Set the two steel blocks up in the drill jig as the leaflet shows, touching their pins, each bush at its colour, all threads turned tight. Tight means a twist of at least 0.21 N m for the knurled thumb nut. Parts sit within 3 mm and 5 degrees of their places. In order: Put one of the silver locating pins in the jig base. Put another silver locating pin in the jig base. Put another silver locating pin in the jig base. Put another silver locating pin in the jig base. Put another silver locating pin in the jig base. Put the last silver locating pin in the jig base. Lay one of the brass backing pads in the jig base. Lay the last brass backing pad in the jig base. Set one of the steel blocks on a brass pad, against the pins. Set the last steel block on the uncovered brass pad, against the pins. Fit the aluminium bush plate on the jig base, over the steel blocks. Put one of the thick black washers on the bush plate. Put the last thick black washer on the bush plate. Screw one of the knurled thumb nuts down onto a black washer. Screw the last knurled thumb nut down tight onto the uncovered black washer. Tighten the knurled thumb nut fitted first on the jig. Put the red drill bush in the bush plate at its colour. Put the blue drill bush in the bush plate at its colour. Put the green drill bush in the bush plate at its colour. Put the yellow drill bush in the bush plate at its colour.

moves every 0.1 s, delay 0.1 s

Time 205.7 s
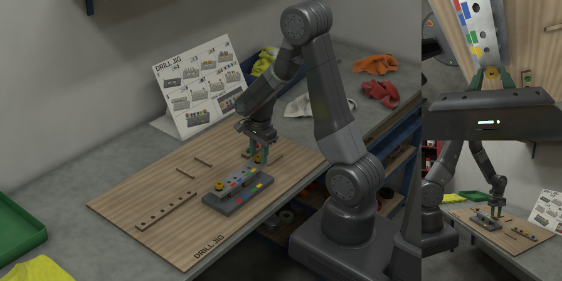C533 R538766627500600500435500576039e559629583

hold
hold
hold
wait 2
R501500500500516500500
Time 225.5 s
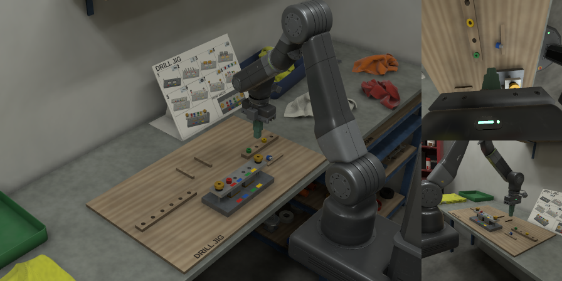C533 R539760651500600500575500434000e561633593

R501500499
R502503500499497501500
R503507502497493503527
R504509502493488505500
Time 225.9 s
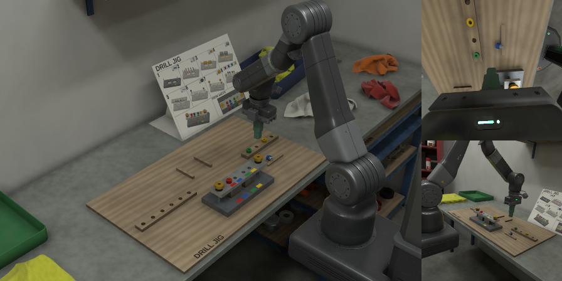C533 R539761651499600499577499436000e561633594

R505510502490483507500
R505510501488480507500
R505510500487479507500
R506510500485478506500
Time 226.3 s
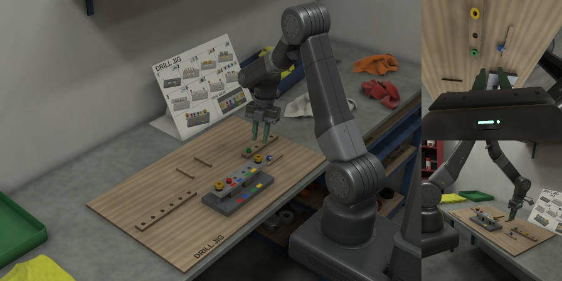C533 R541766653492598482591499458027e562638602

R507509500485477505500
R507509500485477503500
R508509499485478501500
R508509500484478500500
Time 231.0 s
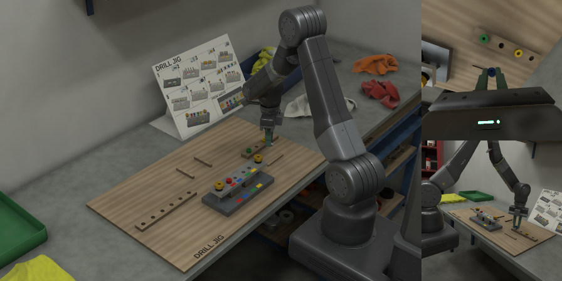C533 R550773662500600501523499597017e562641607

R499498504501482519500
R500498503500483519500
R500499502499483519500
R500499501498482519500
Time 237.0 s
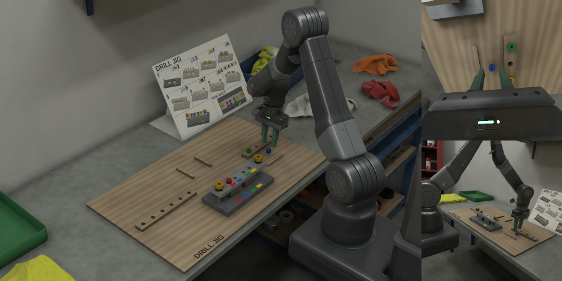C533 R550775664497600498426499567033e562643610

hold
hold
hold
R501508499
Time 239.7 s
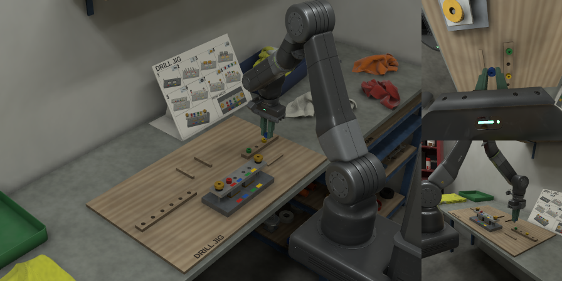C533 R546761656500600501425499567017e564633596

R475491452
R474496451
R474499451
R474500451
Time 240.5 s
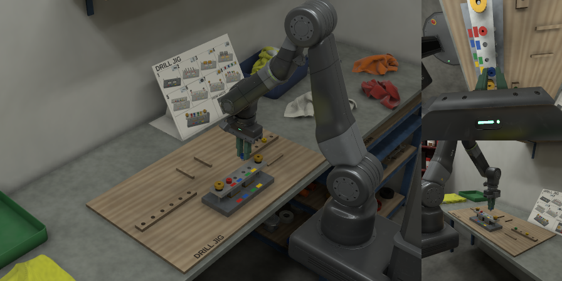C533 R524757615500600501425500566017e560625571

R490516480
R496514492
R499509498
hold
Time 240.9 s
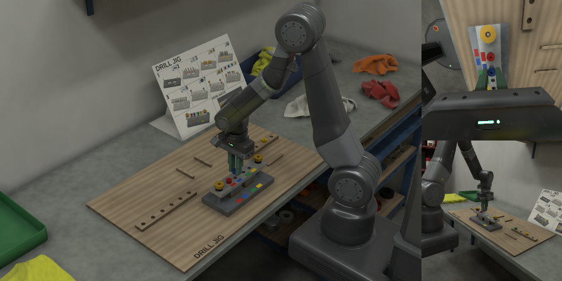C533 R518764605500600501425500566017e552628569

hold
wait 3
R501500501
hold
hold
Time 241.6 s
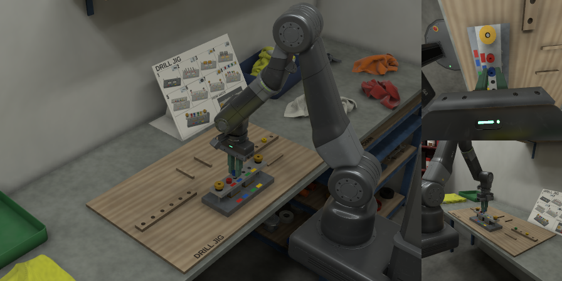C533 R518765605500600501425500566017e552628569

hold
R502500500
hold
R502502499
R501504499
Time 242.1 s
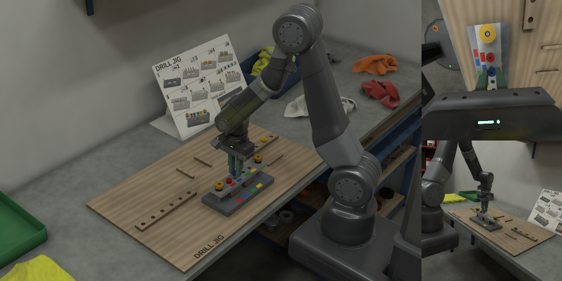C533 R518765605500600501425499566017e552628569

R501505500
R501505500
R501505500
R501504500
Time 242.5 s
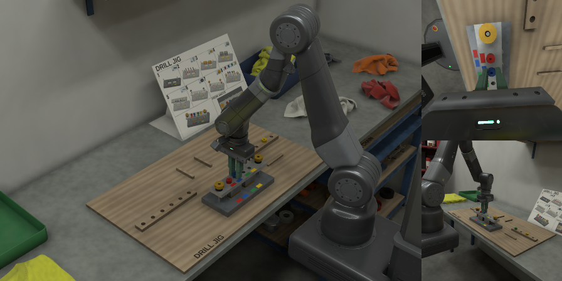C533 R519767605500600500425500566017e550629571

hold
hold
R501500500500500500510
hold
hold
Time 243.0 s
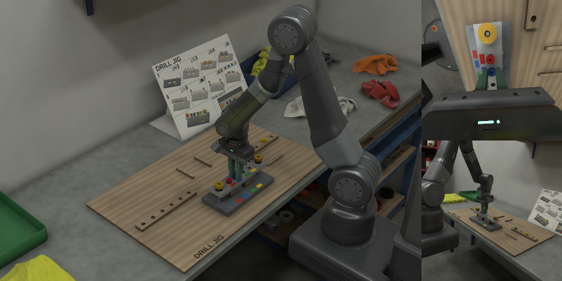C533 R519768605500600500425500566017e550629571

hold
R501499499
R501493499
R501486501
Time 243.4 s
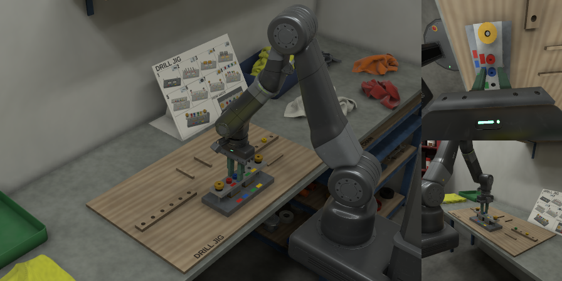C533 R519768605500600500425500567027e550629571

R504482514
R508482530500500500506
R511488542
R512496548
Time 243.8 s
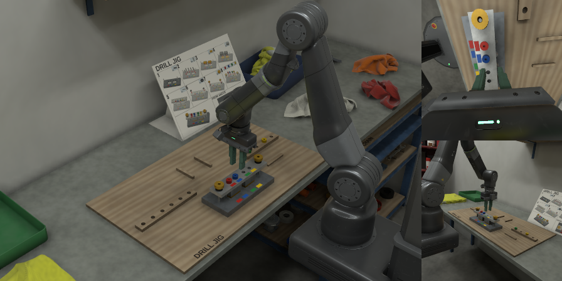C533 R522761617500600500425500566027e556627574

R512501550
R513503549
R513505549
R512506549
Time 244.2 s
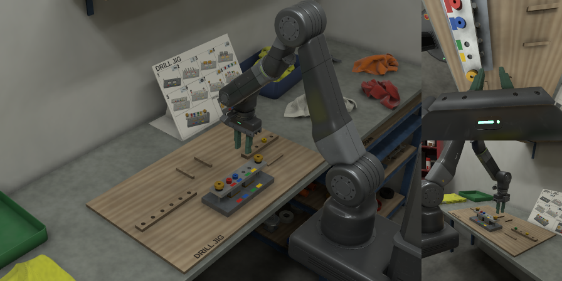C533 R526761636500600500425500566033e556631583

R512510548
R512513546
R511519538
R508523528
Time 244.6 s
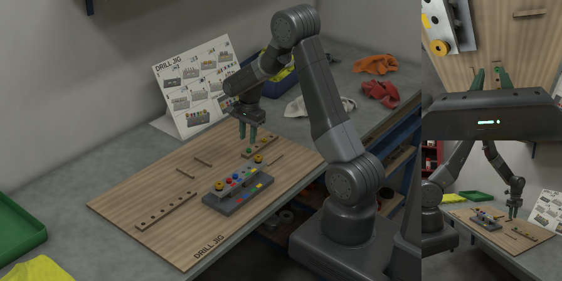C533 R532768659500600500425500566033e555640601

R504521516
R502515506
R501508501
hold
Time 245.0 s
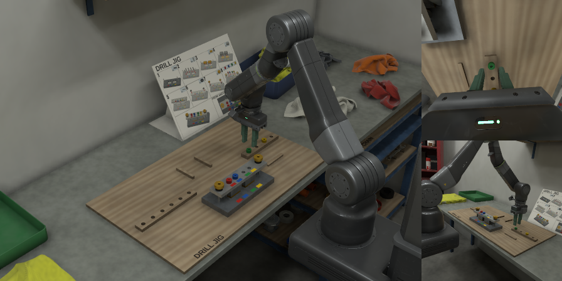C533 R533775663500600500425500566033e553645607

hold
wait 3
R499499498
hold
hold
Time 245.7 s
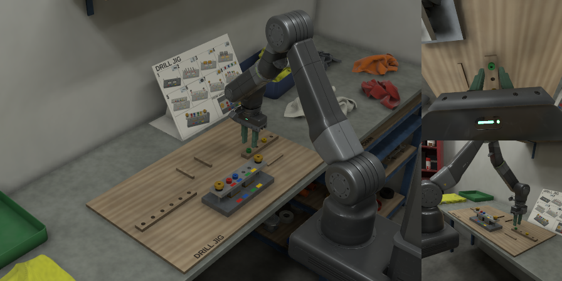C533 R533775663500600500425500566033e553645607

hold
R501508499
R501516499
R500517499
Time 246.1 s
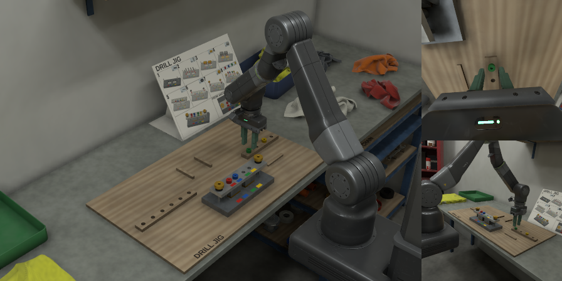C533 R533778663500600500425500566033e552646608

R500512499
R500506499
R501501499
hold
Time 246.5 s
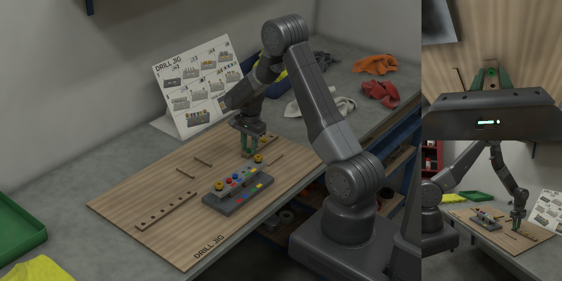C533 R533783663500600500425500566033e550649610

R500499499500500500467
R500499499
hold
hold
hold
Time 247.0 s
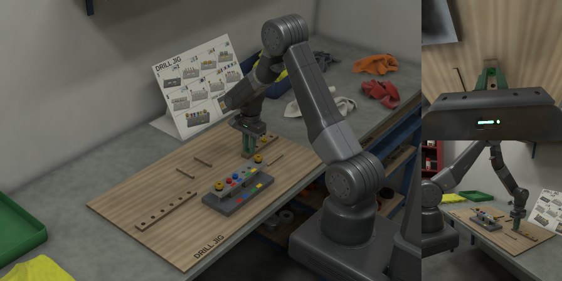C533 R533783663500600500425500566018e550649610

hold
R500498499
R500493499
R500485498
R500473494
R499465487
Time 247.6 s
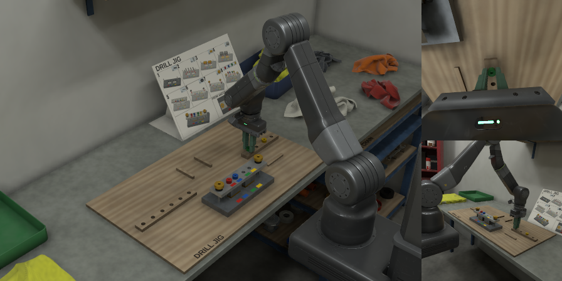C533 R533780663500600500425500566018e551648609

R497465475
R495470465
R494478457
R494484454
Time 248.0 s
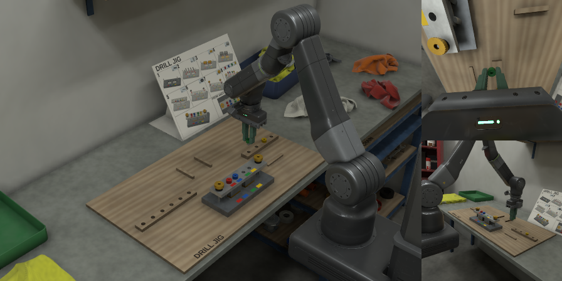C533 R531764651500600501425499567018e556635593

R494489453
R494492452
R493495451
R493498452
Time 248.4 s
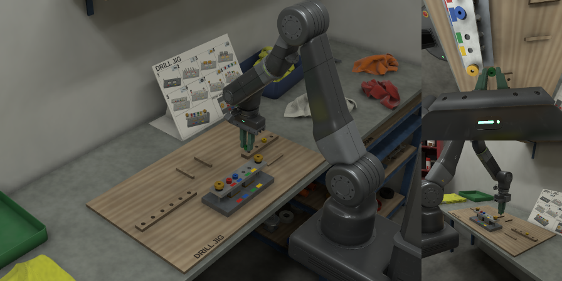C533 R528760633500600501425500567018e558629582

R495503459
R496507468
R498510481
R500510492
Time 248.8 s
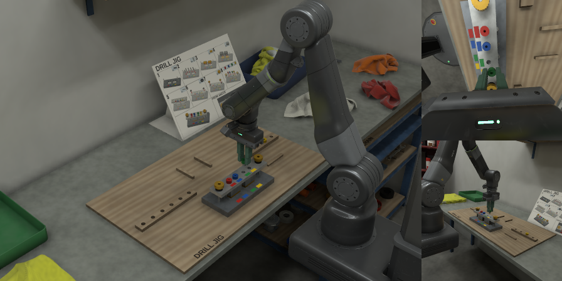C533 R525762614500600501425500566018e557627573

R500506498
hold
hold
hold
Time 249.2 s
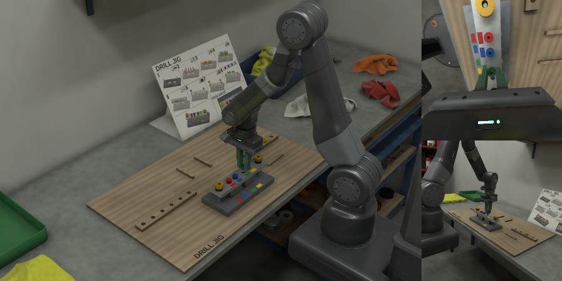C533 R525764613500600500425500566018e555627573

hold
R501500500
hold
R501500500
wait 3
R501500500
R501502500
R501504500
R501505499
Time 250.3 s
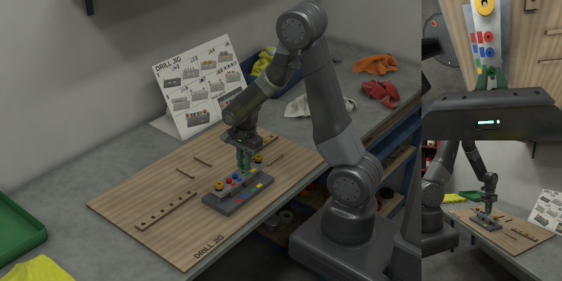C533 R525765613500600500425500566018e555628574

R500505499
R500498500
hold
hold
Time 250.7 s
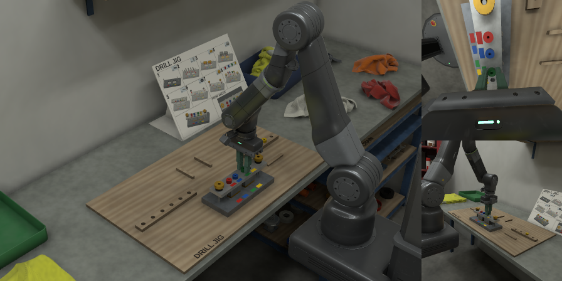C533 R525766613500600500425500566018e554628574

hold
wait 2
R501499499
R501498499
R501497499
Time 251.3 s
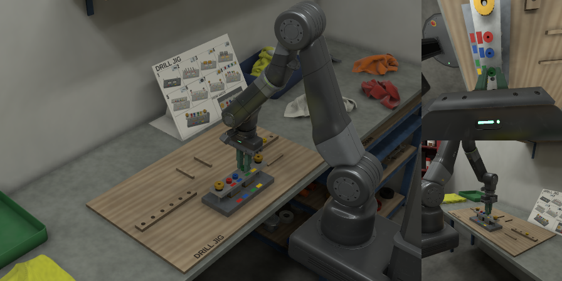C533 R525766613500600500425500566018e554628574

R501499500
R501501500
R500504500
R500505499
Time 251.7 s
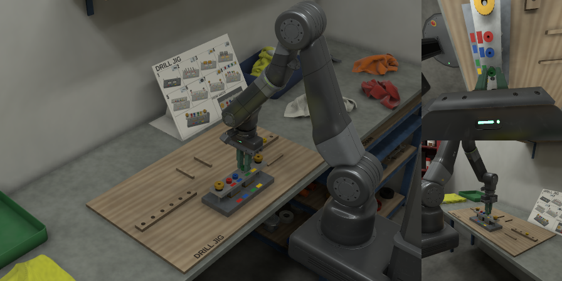C533 R525766613500600500425500566018e555628574

R501505499
R501505499
R501503500
hold
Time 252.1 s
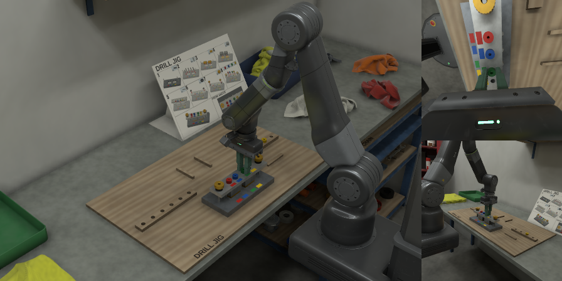C533 R525768613500600500425500566018e553629575

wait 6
R501499500500500500510
R501499500500500500509
hold
hold
hold
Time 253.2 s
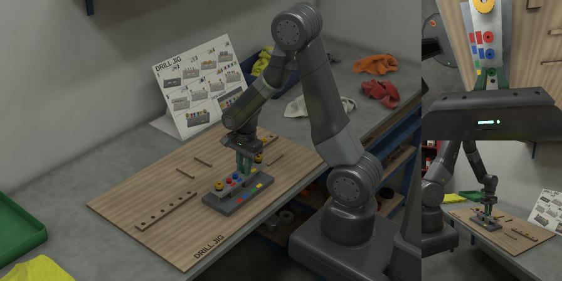C533 R526768613500600500425500566027e553629576

R500500499
R500496499
R501489500
R504482509
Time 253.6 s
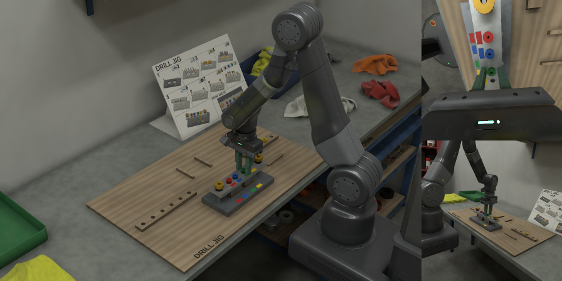C533 R525766613500600500425500566027e554628574

R509479524
R513483538500500500506
R516491545
R517498548
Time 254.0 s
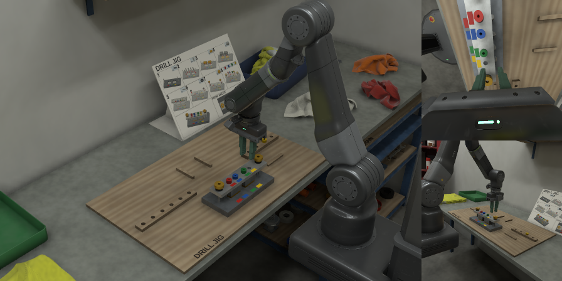C533 R530759628500600500425500566030e560628579

R517501549
R517502549
R517502549
R517503548
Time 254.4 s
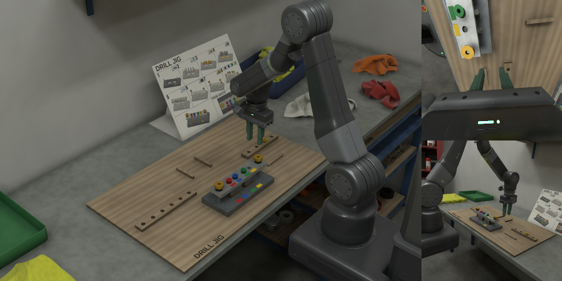C533 R538760650500600500425500566033e561633593

R517504548
R516507547
R516513546
R514520539
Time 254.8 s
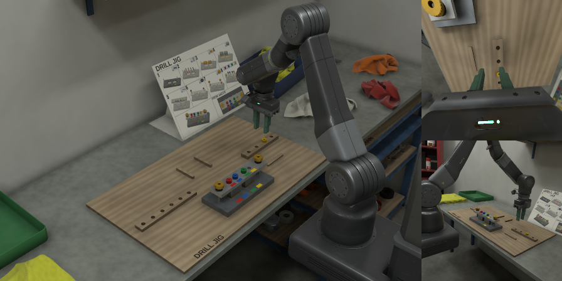C533 R544763668500600500425500566033e562638603

R510525529
R506524516
R503519506
R501511501
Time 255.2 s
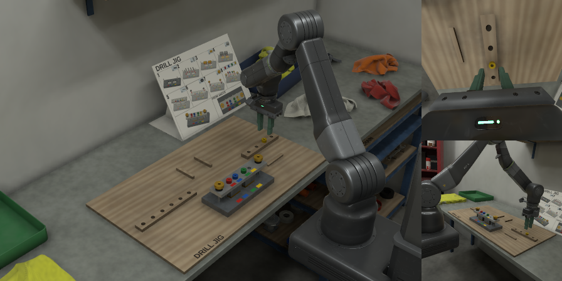C533 R548773680500600500425500566033e562648615

hold
hold
hold
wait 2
R499499498
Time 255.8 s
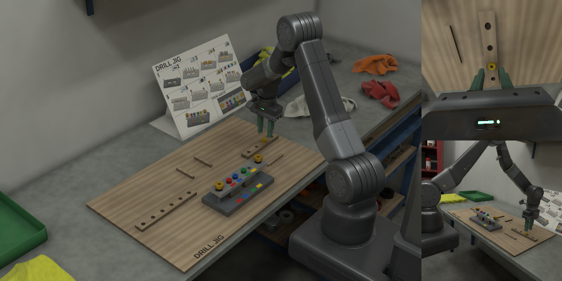C533 R548775680500600500425500566033e561650617

hold
hold
hold
R500508499
R500516498
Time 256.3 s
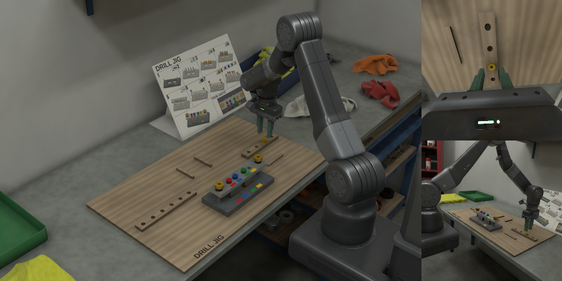C533 R548775680500600500425500566033e561650617

R500517498
R500512499
R500506499
hold
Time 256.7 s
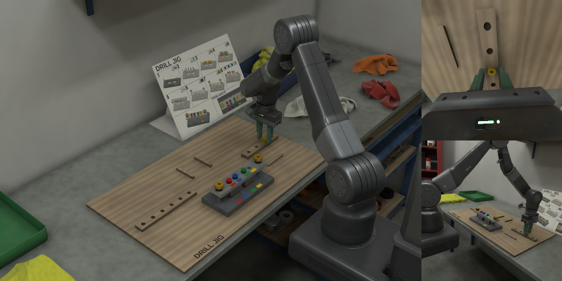C533 R548782680500600500425500566033e559653620

hold
R500499499501500500467
hold
hold
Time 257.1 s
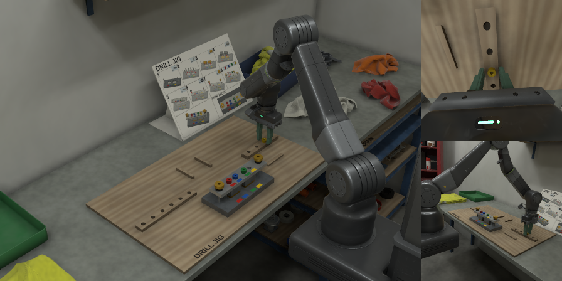C533 R548783680500600501425500566033e559654620

hold
hold
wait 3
R500494499
R500487499
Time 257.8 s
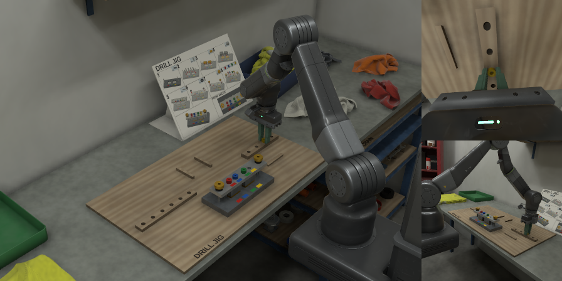C533 R548783680500600501425500566018e559653620

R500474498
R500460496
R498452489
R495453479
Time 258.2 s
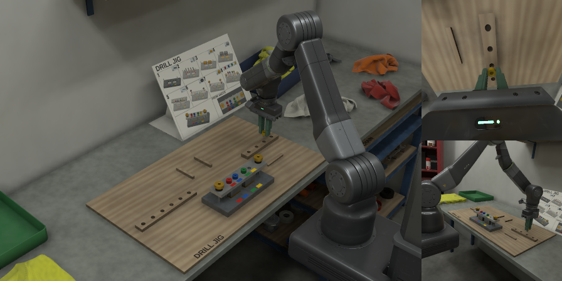C533 R547769679500600501425499566018e563644611

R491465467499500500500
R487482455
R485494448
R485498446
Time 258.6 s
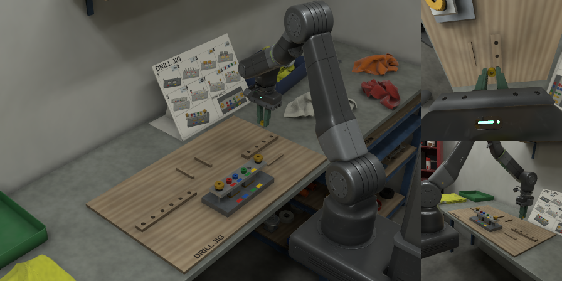C533 R543757663500600501425500566018e563634597

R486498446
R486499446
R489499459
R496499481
